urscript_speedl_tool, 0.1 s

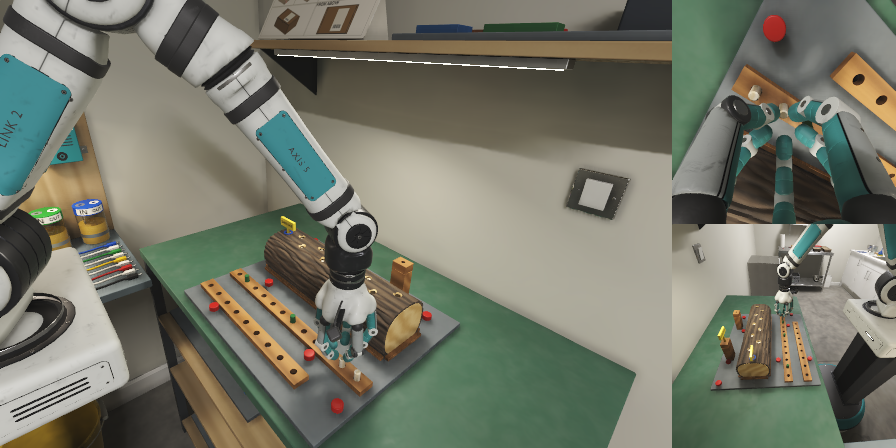R 33 489 492, 0 100 0, -41 0 91, 24, tips 0 -20 147, 20 -6 146, 12 16 146, -11 16 146, -20 -7 146. Base. Camera 561, 2 43 90, 100 -4 0

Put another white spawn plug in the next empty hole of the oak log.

speedl(in_tool([-0.003, 0.001, 0.071, 0.00, 0.00, 0.00]), a=5)
rq_move(217)
set_thumb([0.000, 0.000, 0.000])
set_index([0.000, 0.000, 0.000])
set_middle([0.000, 0.000, 0.000])
set_ring([0.000, 0.000, 0.000])
set_little([0.000, 0.000, 0.000])
set_base([0.000, 0.000, 0.00])
